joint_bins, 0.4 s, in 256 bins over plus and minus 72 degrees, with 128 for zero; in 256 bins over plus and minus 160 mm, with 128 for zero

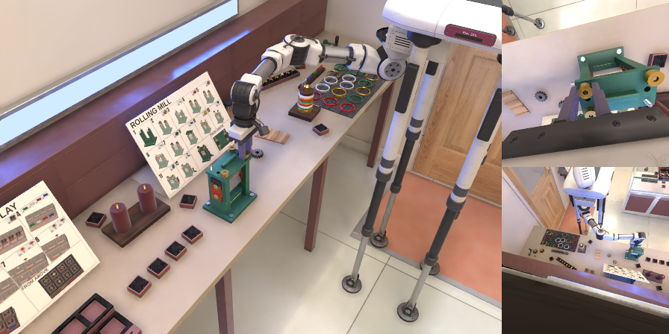R joints -36 101 -91 67 -79 93 -79, 460 592 202, 0 -1 -100, -3 100 -1, 24. Torso joints 634. Base. Camera -190 1481 1110, 43 -61 -66, -82 -58 0

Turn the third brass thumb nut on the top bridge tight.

128 131 124 129 132 125 217 46 128 128 128 128
